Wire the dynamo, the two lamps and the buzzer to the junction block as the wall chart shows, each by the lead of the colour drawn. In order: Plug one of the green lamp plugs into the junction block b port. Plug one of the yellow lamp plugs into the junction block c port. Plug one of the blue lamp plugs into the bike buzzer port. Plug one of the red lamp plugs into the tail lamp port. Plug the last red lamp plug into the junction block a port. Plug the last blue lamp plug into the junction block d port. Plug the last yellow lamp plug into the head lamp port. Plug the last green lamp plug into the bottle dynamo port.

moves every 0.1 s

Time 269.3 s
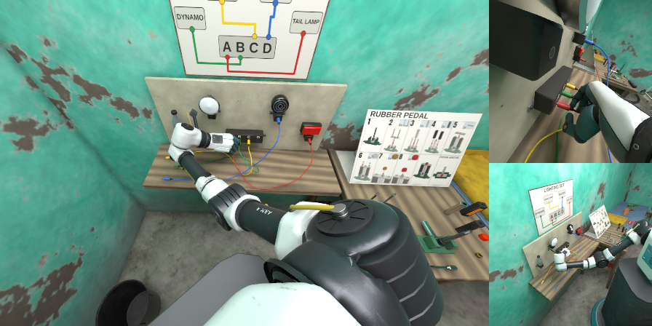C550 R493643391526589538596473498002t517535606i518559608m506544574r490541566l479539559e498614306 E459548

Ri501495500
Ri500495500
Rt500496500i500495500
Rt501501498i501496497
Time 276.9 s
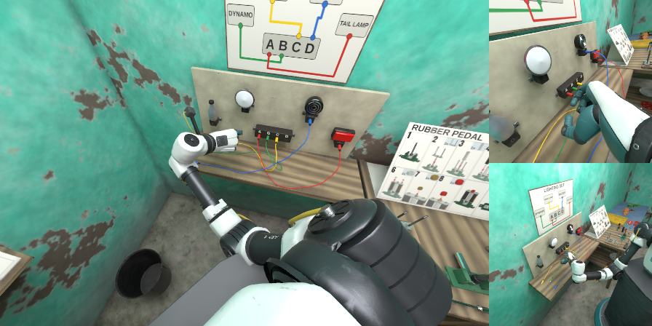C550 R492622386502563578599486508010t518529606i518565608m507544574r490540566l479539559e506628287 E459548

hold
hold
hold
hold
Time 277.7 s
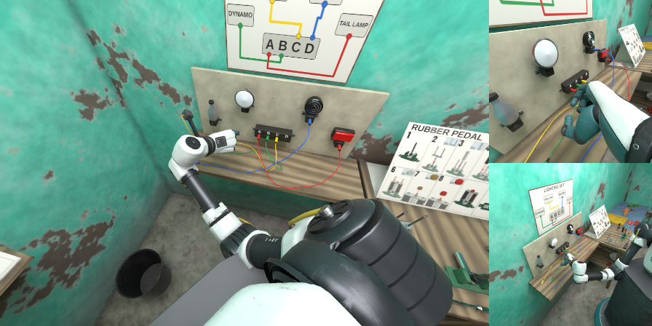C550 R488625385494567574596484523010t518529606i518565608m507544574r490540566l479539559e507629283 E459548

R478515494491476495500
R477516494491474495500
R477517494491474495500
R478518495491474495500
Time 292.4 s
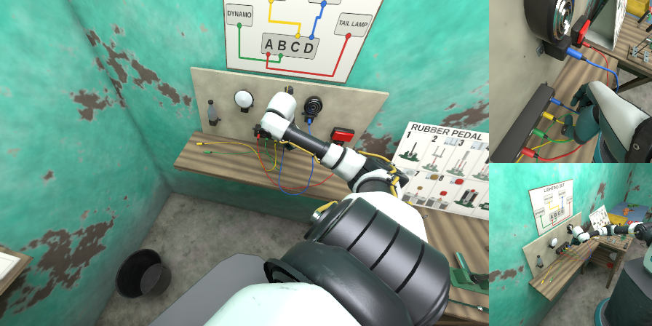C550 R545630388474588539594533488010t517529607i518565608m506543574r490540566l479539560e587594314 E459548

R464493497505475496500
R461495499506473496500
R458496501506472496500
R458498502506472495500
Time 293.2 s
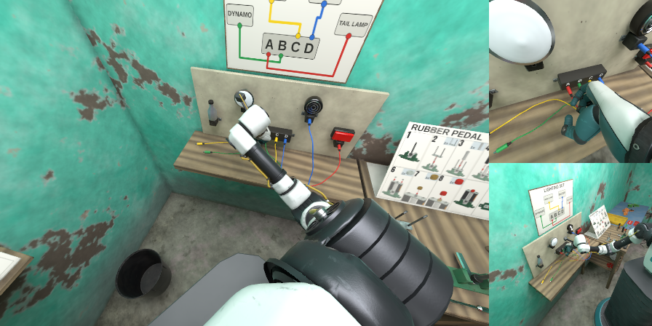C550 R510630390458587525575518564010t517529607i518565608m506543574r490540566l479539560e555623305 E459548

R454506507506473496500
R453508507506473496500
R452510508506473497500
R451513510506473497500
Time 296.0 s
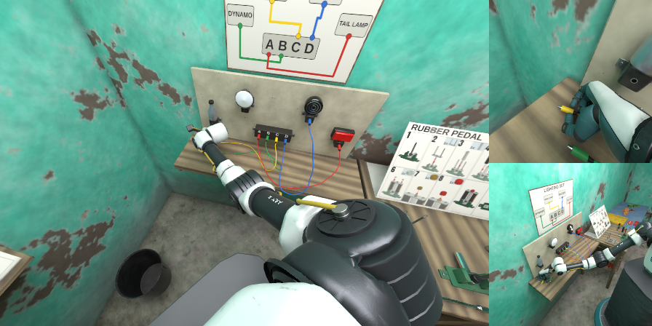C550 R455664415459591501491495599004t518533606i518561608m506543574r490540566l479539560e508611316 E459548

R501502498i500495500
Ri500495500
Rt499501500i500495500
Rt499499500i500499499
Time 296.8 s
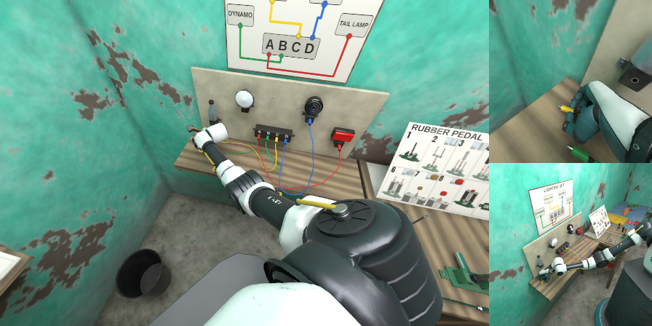C550 R455664414459591501491494599000t519535605i519557607m506544571r490540563l479540557e509611316 E459548

Ri501494498m500500497r500500497
Rm500500497r500500497l500500498
R501499497t500506498i501493497m500500497r500500497l500500498
R502491495500502501500t500508496i501491495m500500497l500500498
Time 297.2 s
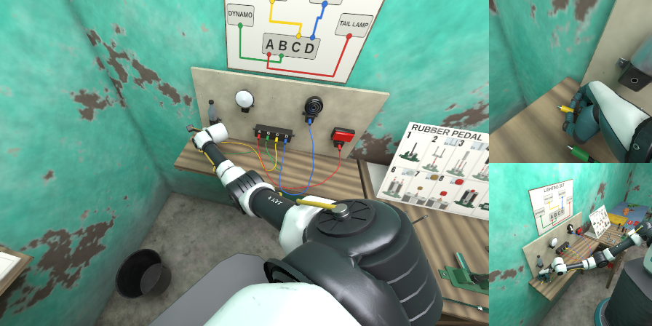C550 R455664414459591501491495599000t518535606i519556608m506544567r490540559l479540554e509611315 E459548

R503481491500506504500t500509496m500500497r500501498l500501498
R505471488501512510500t500507497i501493497m500500497r500501498l500501498
R509467485500518515500t500506498i501494498m500501498
R512466484498522517500t500507497i501493497m500501498r499501499l500501499
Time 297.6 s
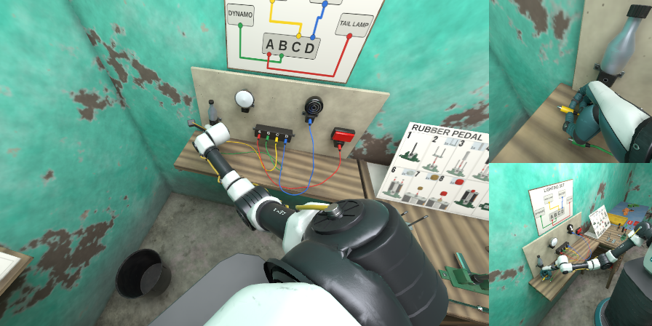C550 R458652409446584511513495599000t518535606i519556608m506544563r490541557l478541552e515620308 E459548

R514466484497523519500t501508496i502492495m500501499
R517468484496522519500t501509496i502491495r500501499
R519468484494521519500t501510495i502490494r500502499
R521469484492521519500
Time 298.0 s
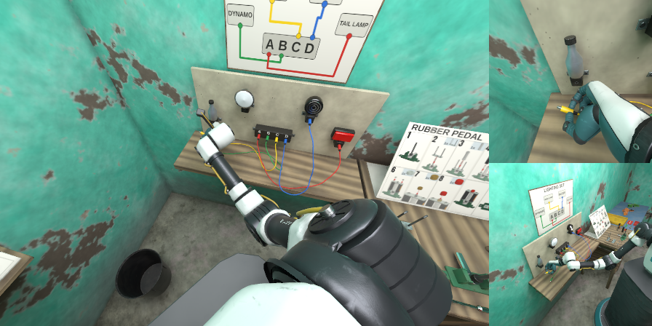C550 R463640404433570524540507592000t518535606i519556608m506545563r490542556l478542551e522626300 E459548

R522470483490521519500
R523471483489520518500
R524472484487520518500
R525474484485520517500
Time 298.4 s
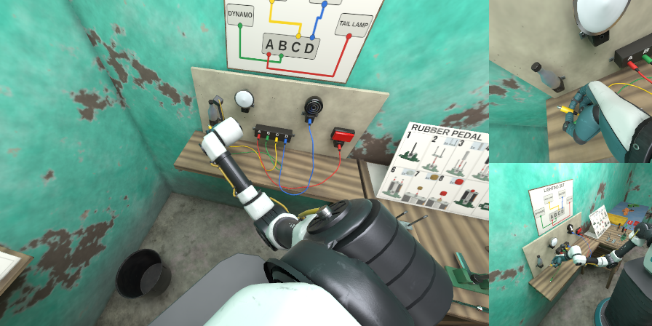C550 R474627398424554538561537570000t518535606i519556608m506545563r490543556l478542551e529629298 E459548

R527475485484520515500
R528477486483519514500
R528478488482519513500
R529480490481520512500
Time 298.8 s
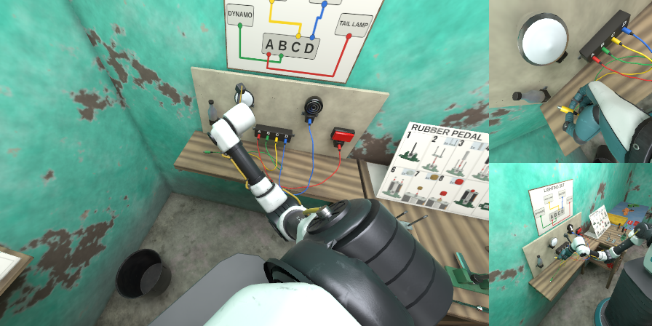C550 R486618393426548547567564538000t518535606i519556608m506545563r490543556l478542551e537626303 E459548

R530481493481520510500
R530484499480519509500
R528487505480519508500
R523491511482518506500
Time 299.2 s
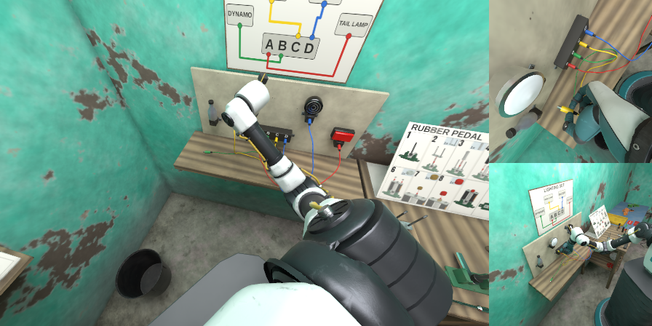C550 R498613394434553553563578499000t518535606i519556608m506545563r490543556l478542551e550617315 E459548

R517493515485515504500
R510495516489509502500t501509496i501492496
R506497514494505501500t501506497i501495497
R503498508t501505498i501496498
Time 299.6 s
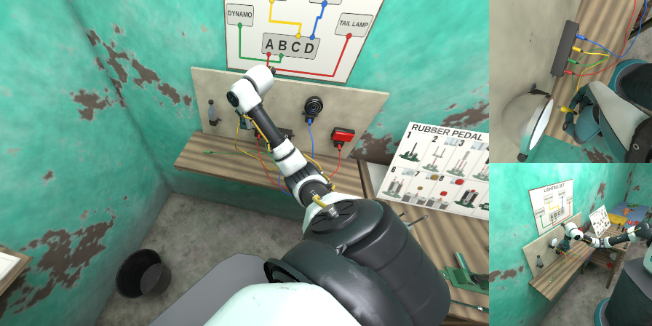C550 R502612399439558554559579481000t518535606i519556608m506545563r490543556l478542551e550610322 E459548

hold
hold
hold
R500498501
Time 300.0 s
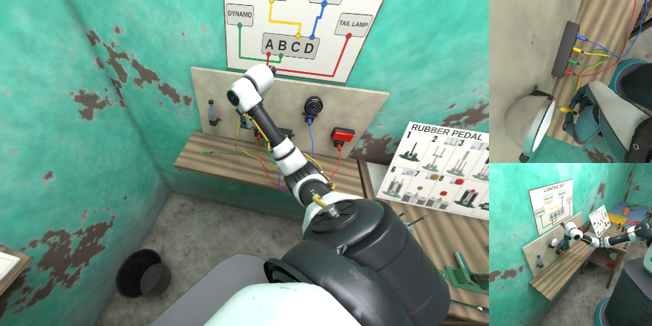C550 R503612400439558554559579481001t518535606i519556608m506545563r490543556l478542551e549609322 E459548

R500498504
R501498506
R501498506
R501498504
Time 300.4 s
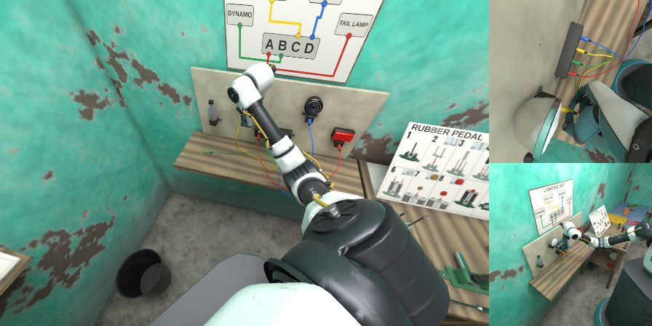C550 R503612403439558554559579481001t518535606i519556608m506545563r490543556l478542551e548608323 E459548

R501498503
R501498502
R501497502
R500498502
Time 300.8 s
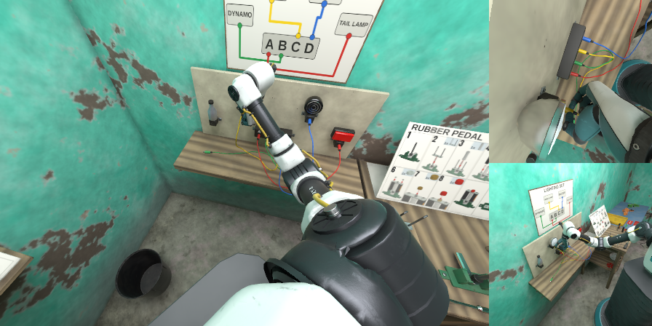C550 R504612405439558554559579481001t518535606i519556608m506545563r490543556l478542551e548608324 E459548

R500498502
R500498502
R501498502
Ri501494497
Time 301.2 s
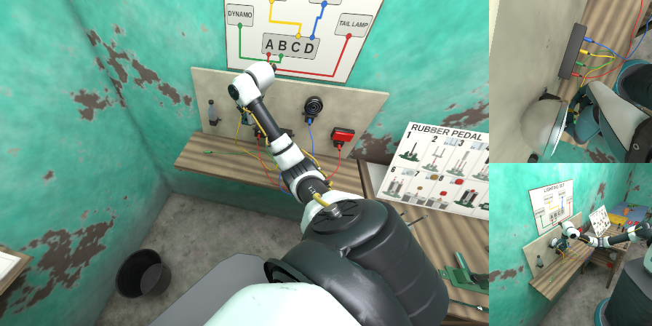C550 R504612406439559554559579481001t518535606i519556608m506545563r490543556l478542551e547607325 E459548

R501498501t502507497i501493496
Ri501492496
R500498501t502509496i501492495
Rt502510495i502491495
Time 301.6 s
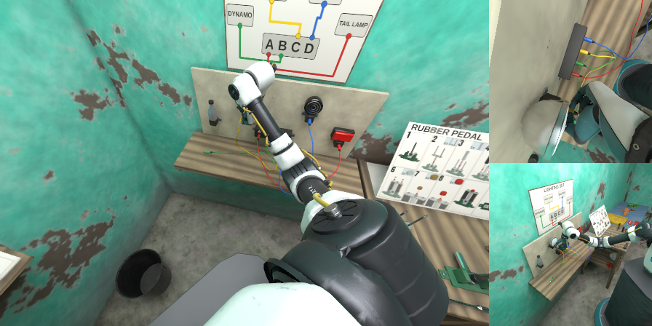C550 R504612406439558554559579481000t518535606i519556608m506545563r490543556l478542551e548607325 E459548

hold
Rt503513493i503488493
Rt503519489i503483488m500500501r500500501
Rt504521487i505481487
R501498501r499500500
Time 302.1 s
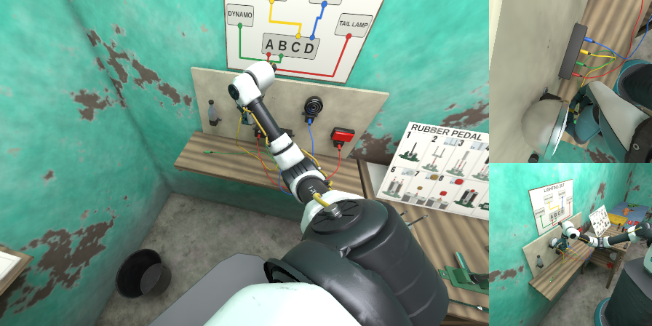C550 R504612406439558554559579481000t518535606i519556608m506545563r490543556l478542551e547607325 E459548

R501498503t504521487i505480486m500500499r500500499
R502498504
R502498505
R503497507
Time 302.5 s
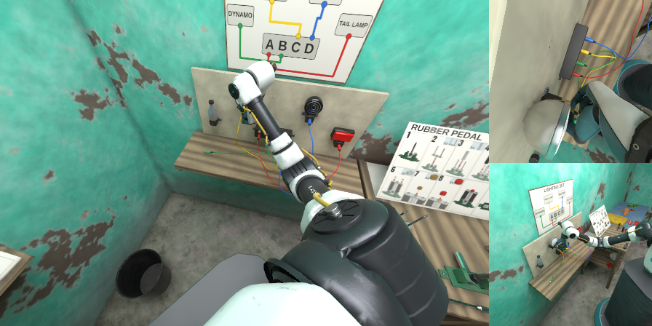C550 R504612407439558554559579481000t518536606i519556608m506545562r490543556l478542551e547607326 E459548

R503497508
R504497509
R503497508
R503497507t504520487
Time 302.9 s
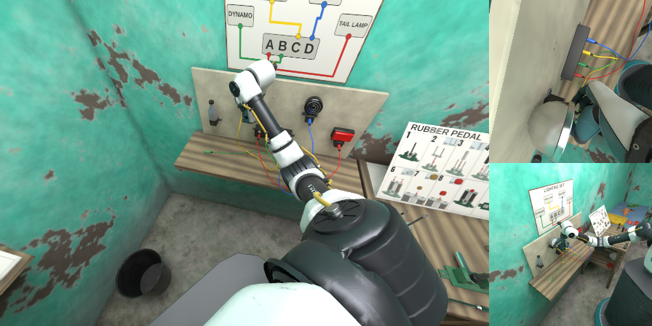C550 R505612409439559553559579481000t516536606i518556609m506545562r490543556l478542551e547606327 E459548

hold
hold
R502497503
R501498500
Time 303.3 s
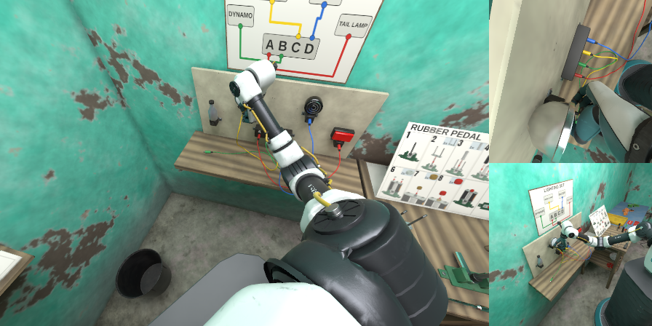C550 R505612409439558554559579481000t515536606i518556609m506545562r490543556l478542551e547606327 E459548

R500498497
R499498495
hold
hold
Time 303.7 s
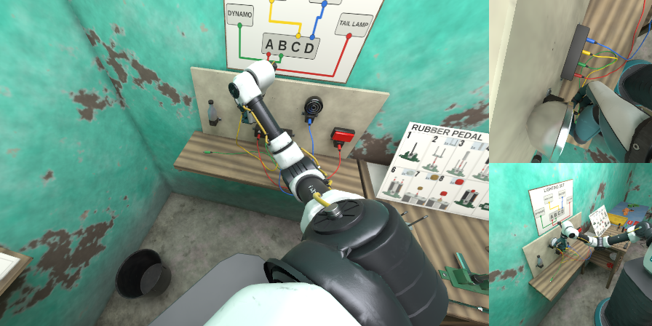C550 R504612408439558554559579481000t517536606i518556609m506545562r490543556l478542551e547607325 E459548

Rt502516490i503484489
R500498498t500506497i501494497
R501498499t500499500i500501500
R501498500t500496501i499503500
R500498501t500495501i499505500
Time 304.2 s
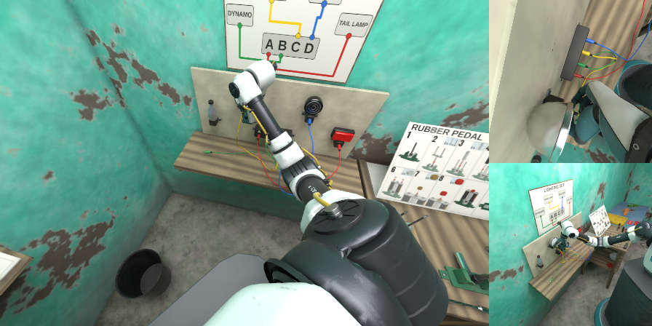C550 R505612408439558554559579481002t517534607i518557609m506545562r490543556l478542551e547607325 E459548

Rt501492501i499509499m500499505r500498504l501498502
Rt501492501i499506499m500499506r500499504l501497503
R500498499t502493500i500503499m500500507r500498507l500498506
R501495496m500500506
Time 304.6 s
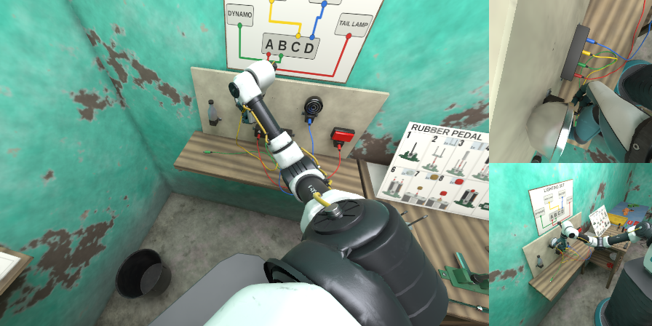C550 R505612408439558554559579481012t516527606i517565608m506544568r490541561l479539555e547607325 E459548

R503492494m500500505r500500503l500500503
R505488491t502498500r500500502l501500502
R505485488t501500500m500500502r500500502
R506483486t500505499l500500502
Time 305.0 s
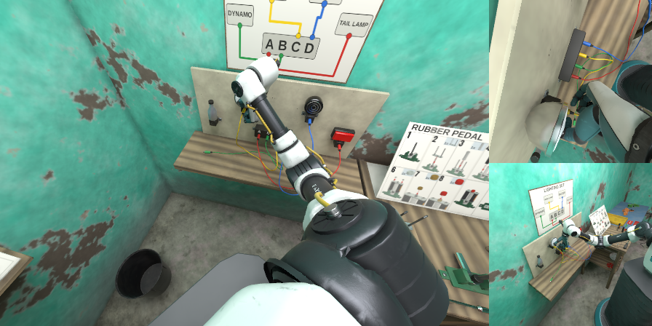C550 R506608405439558554559579481015t518524606i518565608m506544573r490541565l479539558e551605325 E459548

R506485486t500505500r500500501l500500501
R504490491
hold
hold
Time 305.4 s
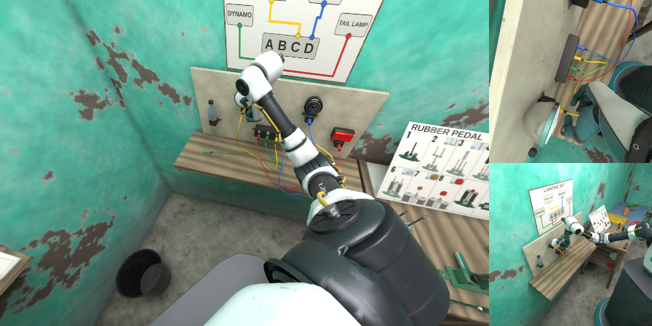C550 R508604402439558554559579481011t518529606i518565608m506544574r490541566l479539559e556603326 E459548

R499498499
Rt499501500
hold
R496497496501499500500
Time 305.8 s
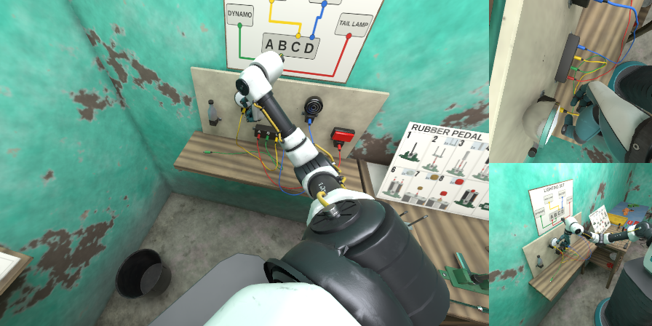C550 R508604401439558554559579481010t517530606i518565608m506544574r490541566l479539559e556603326 E459548

R490494492503497500500
R484494489508492498500
R481495488514486495500
R478497488518482493500
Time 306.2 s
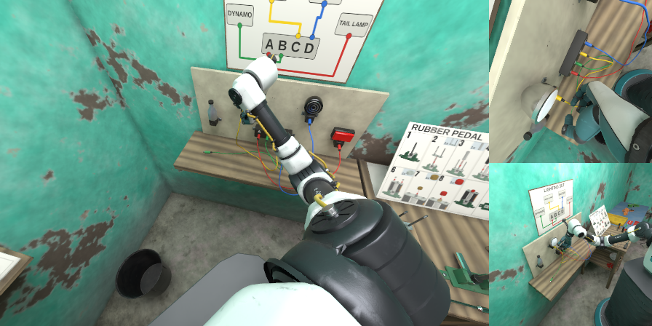C550 R501603397434554552564577502010t517530606i518565608m506544574r490541566l479539559e553608323 E459548

R476497489520480491500
R475498489520480490500
R473499489520480488500
R471501489519480487500
